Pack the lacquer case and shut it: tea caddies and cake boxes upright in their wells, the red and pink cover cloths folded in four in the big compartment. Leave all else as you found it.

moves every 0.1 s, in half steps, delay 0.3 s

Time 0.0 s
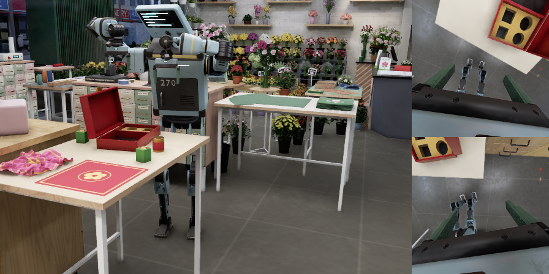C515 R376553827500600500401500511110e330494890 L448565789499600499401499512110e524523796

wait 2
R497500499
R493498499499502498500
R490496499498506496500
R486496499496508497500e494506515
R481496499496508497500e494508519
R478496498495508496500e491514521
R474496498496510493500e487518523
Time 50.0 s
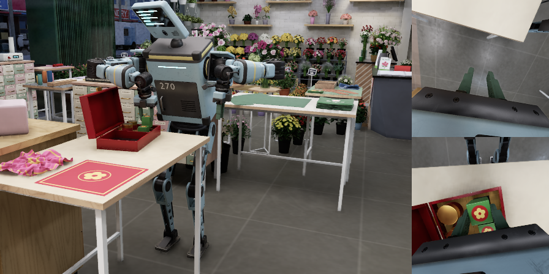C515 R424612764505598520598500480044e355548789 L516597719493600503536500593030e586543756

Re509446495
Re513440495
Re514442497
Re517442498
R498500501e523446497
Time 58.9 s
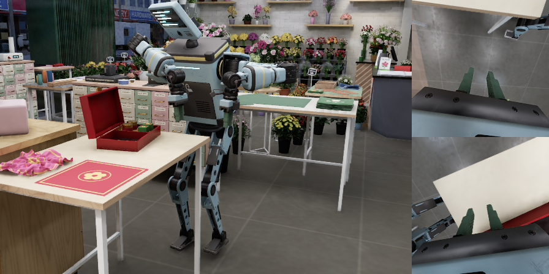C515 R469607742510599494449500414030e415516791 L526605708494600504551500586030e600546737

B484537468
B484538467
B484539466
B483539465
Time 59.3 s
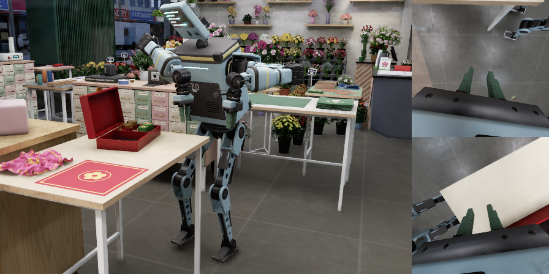C515 R476607743510599493441500419030e427516797 L530605703494600504559500581030e606546725

B483539465
B483540465
B483540465
B483539465
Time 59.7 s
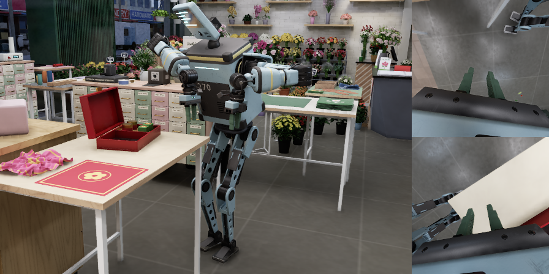C515 R485607742509599492432500427030e441516801 L533605697495600505568500573030e611546711

B483539465
B483539466
B483537467
B484537467
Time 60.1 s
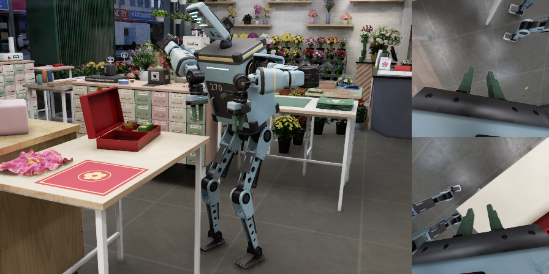C515 R492607741508599491425500433030e456516805 L536605691495600505575500566030e615546696

B485536468
B485534470
B485532471
B486531472
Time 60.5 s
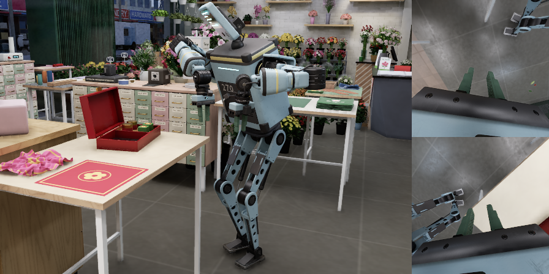C515 R500607739507599491419500442030e470516806 L538605685496600506581500558030e617546682

B487530474
B488528476
B489525478
B490523479
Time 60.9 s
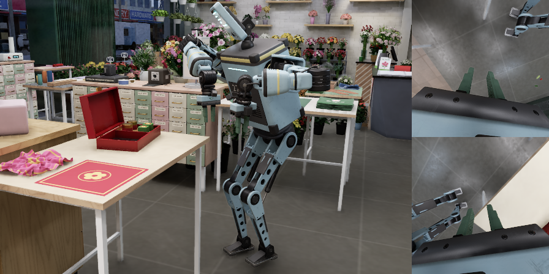C515 R506607737506599490414500449030e482516806 L539605680496600506586500550030e618546670

B491521481
B491518484
B492516486
B494513488
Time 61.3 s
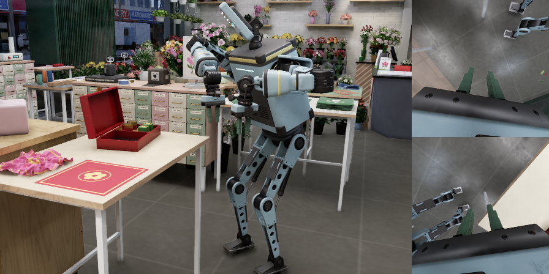C515 R511607735505599490410500456030e491516806 L540605675497600506590500544030e618546661

B495511490
B496508493
B498505495
B499502498
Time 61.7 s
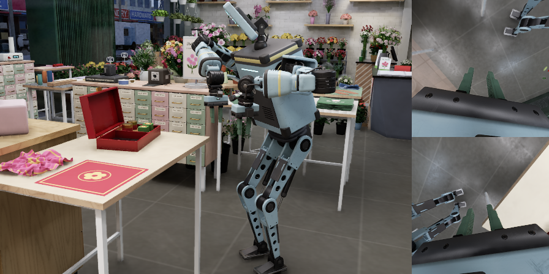C515 R514607733505599489409500459030e496516805 L540605673497600507591500540030e617546656

hold
hold
hold
hold
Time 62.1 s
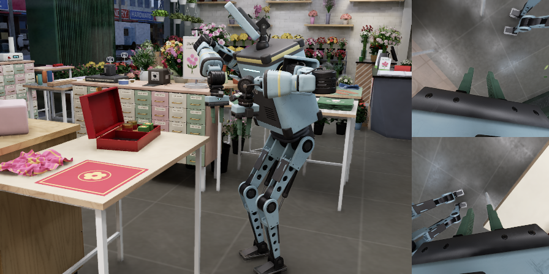C515 R514607733505599489408500460030e497516805 L540605672497600507592500540030e617546655

hold
B501501499
B501503498
B502505497
B504507496
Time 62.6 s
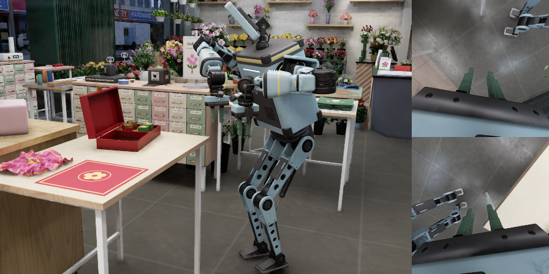C515 R514607733505599489408500460030e497516805 L540605672497600506592500540030e617546655

B505509494
B505511493
B506513492
B507515491
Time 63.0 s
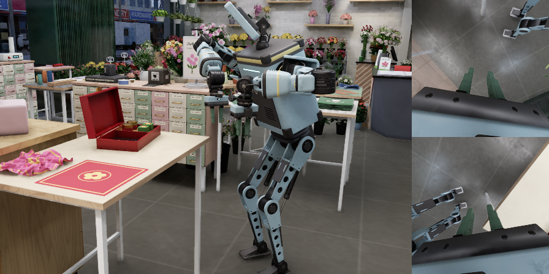C515 R513607730505599489408500461030e497516803 L538605669497600507592500538030e615546651

B508516489
B509518488
B510520487
B511522486
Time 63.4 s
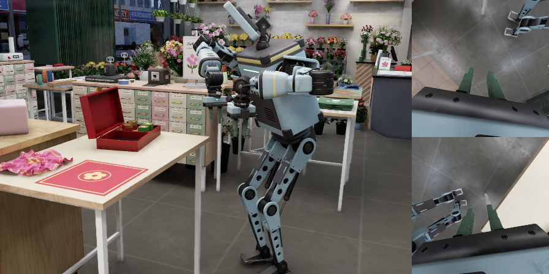C515 R510607725504599489407500464030e497516799 L534605663497600507594500535030e610546643

B512523485
B513525484
B513526483
B514528482
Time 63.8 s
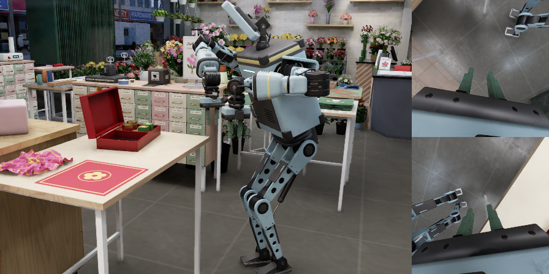C515 R507607719504599489405500468030e496516792 L528605656498600507595500532030e603546632

B515529482
B516530481
B516532480
B516533479
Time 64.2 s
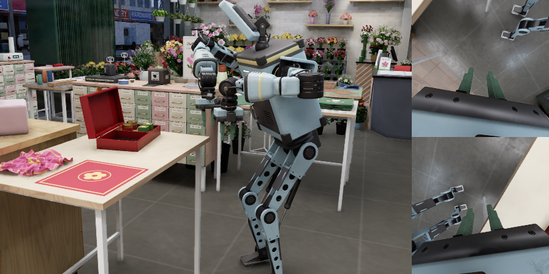C515 R502607710503599489404500473030e495516784 L519605647498600507596500527030e593546618

B517534478
B518535477
B519535477
B519536477
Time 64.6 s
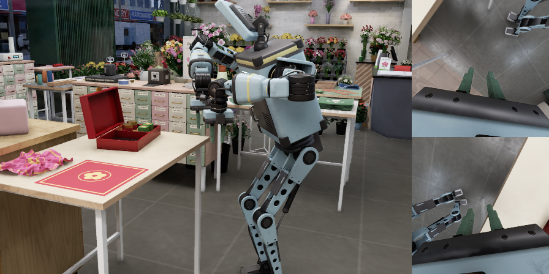C515 R495607700503599489402500479030e493516774 L508605635498600507598500520030e580546603

B519537476
B519538475
B520539475
B520539475
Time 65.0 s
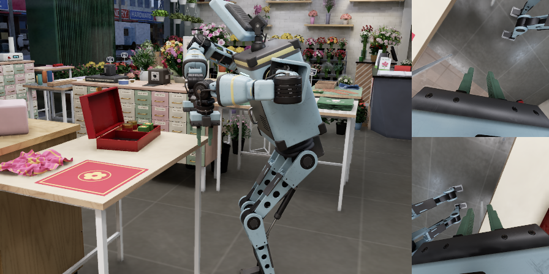C515 R486607690502599488401500486030e490516764 L494605624499600507599500513030e564546586

B520539475
B520539475
B520539475
B520539475
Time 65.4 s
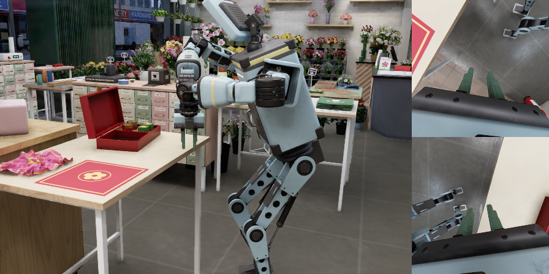C515 R476607679501599488400500494030e485516753 L479605613500600507600500505030e546546570

B521539474
B521539474
B520539475
B519539475
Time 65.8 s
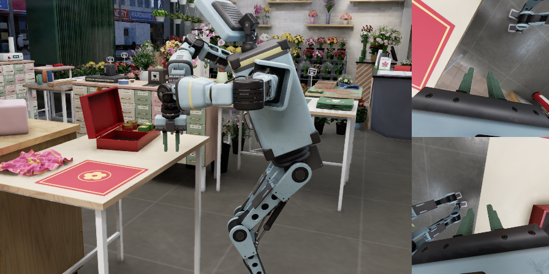C515 R465607669500599488400500502030e480516742 L463605603500600507600500497030e526546555

B519538476
B520538476
B519537476
B519536476
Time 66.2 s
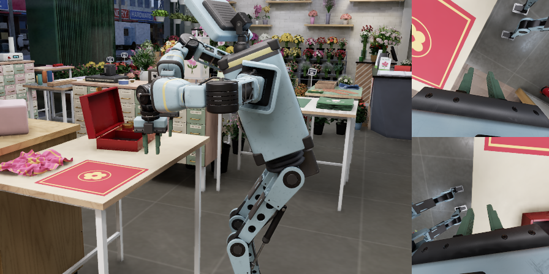C515 R454607660499599488400500510030e475516731 L447605595501600507599500490030e505546542

B518535477
B518535478
B517534478
B517533479
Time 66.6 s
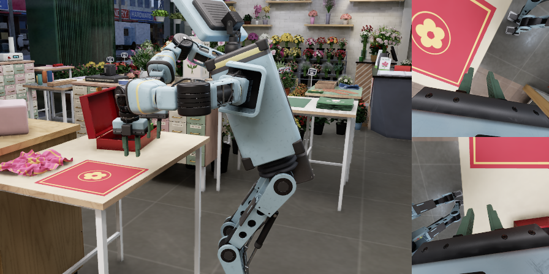C515 R441607652498599488402500518030e468516722 L429605587501600507598500481030e485546531

B516532480
B515530480
B515529481
B514528482
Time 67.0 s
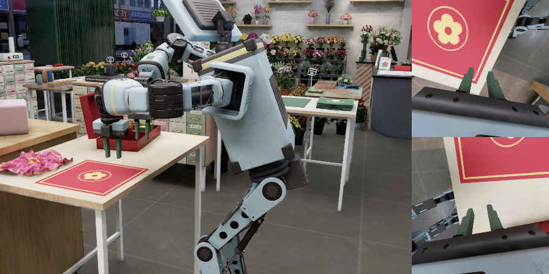C515 R432607647498599489403500524030e462516714 L416605582502600507597500476030e466546522

B513526484
B513524484
B512523485
B511522486
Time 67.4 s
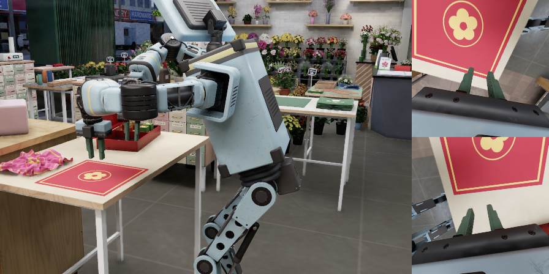C515 R422607642497599489404500529030e456516708 L403605579502600507596500471030e450546516

B510520487
B509518489
B508516490
B507514491
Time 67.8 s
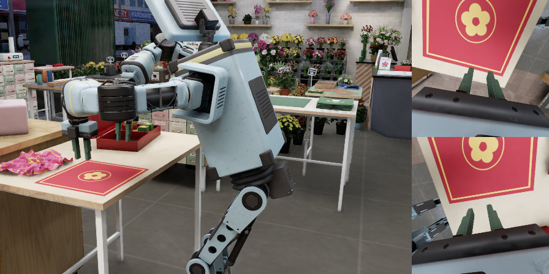C515 R414607639496599489406500534030e452516703 L391605576502600507594500466030e437546511

B506512492
B505511493
B504509494
B503507495
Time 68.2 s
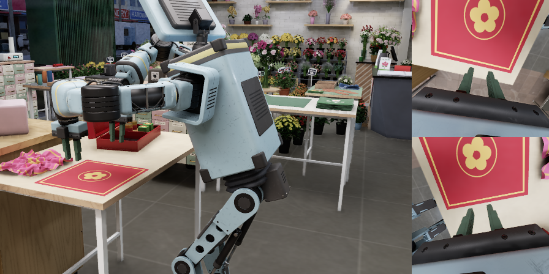C515 R409607637496599489407500536030e448516700 L385605575503600507593500463030e428546509

B503505497
hold
B500501499
hold
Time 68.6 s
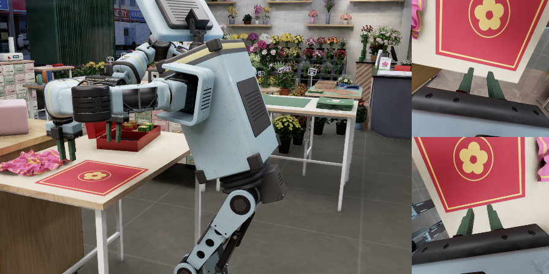C515 R407607636496599489407500537030e447516699 L382605575503600507593500462030e424546508

hold
hold
hold
R499516503 L501516502
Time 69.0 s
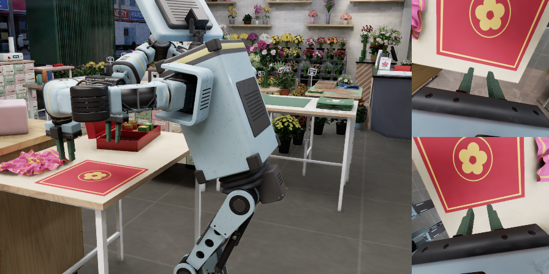C515 R407607636496599489407500537030e447516699 L382605575503600507593500462030e423546508

R500534504 L502534504
R502560508 L501560506
R501578511e482558512 L501578506e493510504
R500576509498500501500e482572521 L501578506e486514512
